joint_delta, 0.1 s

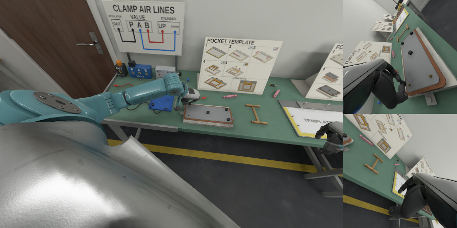R joints 80 55 -80 110 42 -68 48, 556 -269 154, 12 -19 -97, 98 18 9, 29, tips 15 16 125, 16 77 126, 6 44 74. L joints 32 43 -37 111 32 -65 4, 515 232 52, 20 20 -96, -82 58 -5, 4, tips 18 -33 107, 18 -58 108, 7 -45 63. Torso joints 341. Base. Head 38 54. Camera 114 45 537, 46 36 -81, 62 -78 0

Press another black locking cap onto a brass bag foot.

R500500500500500500500501t500500500i500500500m500500500 L499500501500500500501497t500494497i501507496m500500500 E500500
